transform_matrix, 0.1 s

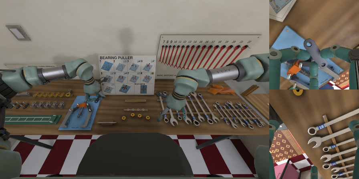R 382 -198 101, 0 0 -100, 57 -82 0, 142, tips 0 -82 146, 70 41 147, -71 41 147. L 491 248 86, 0 -1 -100, -31 -95 1, 21, tips 0 21 133, 15 -9 132, -15 -9 132. Base. Head 0 46. Camera 122 0 566, 69 0 -73, 0 -100 0
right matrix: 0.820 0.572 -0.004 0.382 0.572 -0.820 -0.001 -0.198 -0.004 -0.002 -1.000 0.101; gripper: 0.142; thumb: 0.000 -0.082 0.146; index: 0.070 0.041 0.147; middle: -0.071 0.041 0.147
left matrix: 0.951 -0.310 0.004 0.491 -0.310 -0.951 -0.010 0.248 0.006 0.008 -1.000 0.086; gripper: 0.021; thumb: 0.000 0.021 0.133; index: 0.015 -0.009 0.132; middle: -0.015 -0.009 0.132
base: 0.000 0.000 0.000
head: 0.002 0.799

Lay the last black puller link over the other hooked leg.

right matrix: 0.820 0.572 -0.004 0.382 0.572 -0.820 -0.002 -0.198 -0.004 -0.001 -1.000 0.101; index: 0.071 0.040 0.147
left matrix: 0.891 -0.455 0.002 0.472 -0.455 -0.891 -0.002 0.339 0.003 0.001 -1.000 0.086; gripper: 0.007; thumb: 0.000 0.019 0.131; index: 0.013 -0.007 0.131; middle: -0.013 -0.008 0.131
